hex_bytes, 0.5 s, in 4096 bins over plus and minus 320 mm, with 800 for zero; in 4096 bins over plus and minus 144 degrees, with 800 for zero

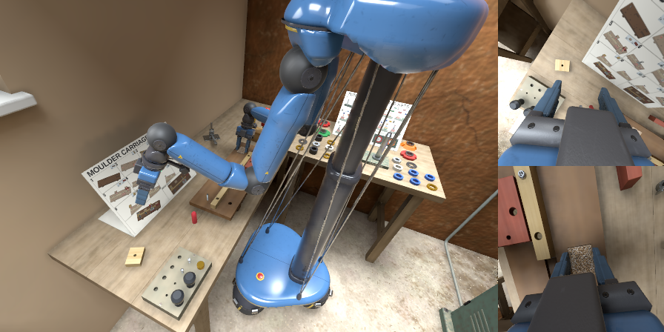R 19 758 1089, -13 94 -32, -92 0 39, 44. L -286 551 525, -37 93 0, 0 0 100, 72. Base. Camera 814, 5 63 78, 100 -8 0

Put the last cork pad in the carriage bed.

80B7FE804800800800A398008008008008008003CF800800800
